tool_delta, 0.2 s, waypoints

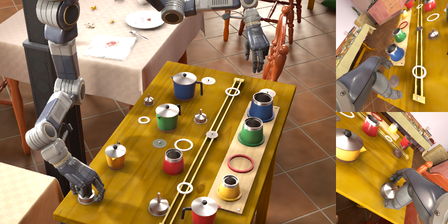R -246 1140 1154, 1 100 0, 95 -1 -31, 62, tips 15 8 125, 23 85 125, 6 85 125, -10 40 66, -21 39 59. L 324 1034 1752, 0 100 0, -26 0 96, 81, tips 15 1 124, 24 -95 125, 6 -95 126, -10 -40 66, -22 -39 60. Base. Camera 1159, 0 59 81, 100 0 0

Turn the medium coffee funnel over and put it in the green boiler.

R500500500500500500492t500504500i500496500m500496500r500500500l500499499 L500500500500500500501t500500500i500500500m500500500r500500500l500500500 B500500500
